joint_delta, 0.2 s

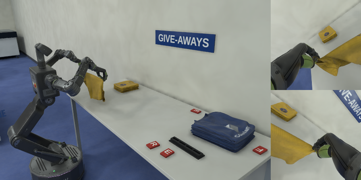R joints 97 84 -63 125 78 -85 44, 415 -362 280, 15 -1 -99, 98 -10 15, 0, tips 14 53 119, 21 53 125, 2 57 126, -12 49 122, -28 51 109. L joints 113 33 -82 124 73 -99 92, 420 76 276, 13 0 -99, -99 -7 -13, 0, tips 15 -53 119, 23 -55 125, 5 -55 125, -13 -49 122, -27 -52 109. Torso joints 346. Base. Camera -386 -2026 828, 53 78 -34, 82 -57 -3

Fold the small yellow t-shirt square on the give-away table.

R459510476508473541508500t508527481i498478489m503485492r500500500l500500500 L460503475511463517511500t506472481i496524488m500512494r500500500l500499500 B500500500
